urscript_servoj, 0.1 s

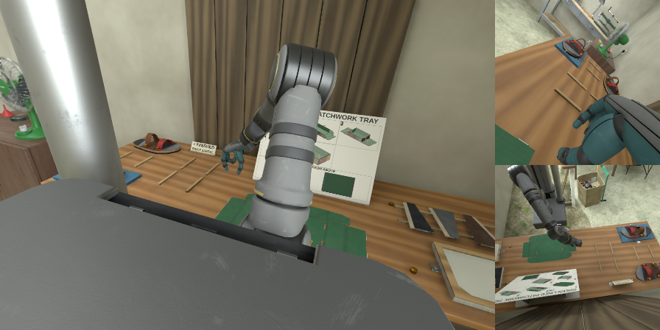R joints 3 24 25 102 34 42 -84, 449 238 107, 0 0 -100, 17 99 0, 20, tips 13 16 104, 13 62 106, 6 36 62. Torso joints 509. Base. Camera -205 -55 486, 84 31 -45, 36 -93 3
servoj([0.0474, 0.4143, 0.4421, 1.7834, 0.5983, 0.7370, -1.4702])
rq_move(192)
set_thumb([0.013, 0.016, 0.104])
set_index([0.013, 0.062, 0.106])
set_middle([0.006, 0.036, 0.062])
set_torso([0.509])
set_base([0.000, 0.000, 0.0000])

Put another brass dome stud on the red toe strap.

servoj([0.2069, 0.3084, 0.4000, 1.9203, 0.6987, 0.7063, -1.5271])
set_thumb([0.012, 0.017, 0.104])
set_base([0.000, 0.000, 0.0001])
